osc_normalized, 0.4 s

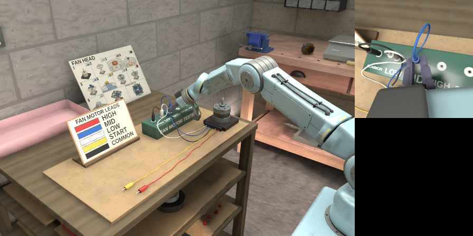R 848 -173 894, 73 25 -64, 34 -94 1, 12. Base. Camera 18 790 1484, 57 -69 -45, -77 -64 0

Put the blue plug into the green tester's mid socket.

[-0.001, 0.000, -0.125, -0.007, 0.024, -0.001, 1.00, 0.000, 0.000, 0.000]
